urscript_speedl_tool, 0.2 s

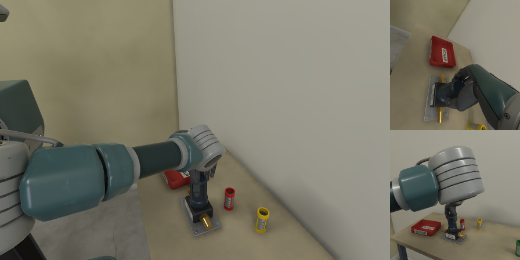R 3 415 449, -1 100 -1, 5 1 100, 46, tips 15 15 124, 21 74 126, 4 76 125, -12 72 122, -28 76 110. Base. Camera 535, -1 46 89, 100 1 0

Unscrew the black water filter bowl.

speedl(in_tool([0.000, -0.007, -0.002, 0.00, 0.00, -1.37]), a=5)
rq_move(185)
set_thumb([0.013, 0.138, -0.040])
set_index([-0.005, -0.066, -0.022])
set_middle([0.000, -0.043, -0.011])
set_ring([0.000, -0.005, 0.000])
set_little([0.000, -0.009, 0.000])
set_base([0.000, 0.000, 0.00])
